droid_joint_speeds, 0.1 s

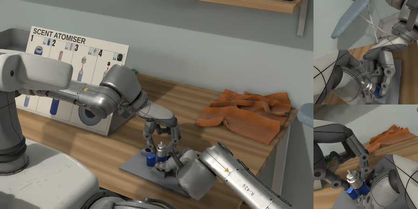R joints 44 50 -46 122 -149 46 -69, 568 0 45, 13 85 -51, 99 -15 0, 11, tips 15 31 134, 16 68 135, 7 48 67, -11 46 60. L joints 76 50 -69 126 62 -63 45, 567 6 89, 0 1 -100, -62 78 1, 23, tips 15 -30 134, 26 -70 136, 7 -69 135, -11 -44 71. Torso joints 538. Camera -372 -554 816, 75 46 -47, 52 -86 -1

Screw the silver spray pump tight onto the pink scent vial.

[0.00, 0.00, 0.00, 0.00, 0.00, 0.01, 0.00, 1.00, 0.000, 0.000, 0.000, 0.000, 0.000, 0.000, 0.000, 0.000, 0.000, 0.000, 0.000, 0.000, 0.15, -0.02, 0.14, -0.60, 1.94, 0.28, -2.93, 0.93, 0.002, -0.009, -0.001, 0.000, 0.000, 0.000, 0.000, 0.014, -0.008, 0.000, 0.000, 0.000, -0.001]
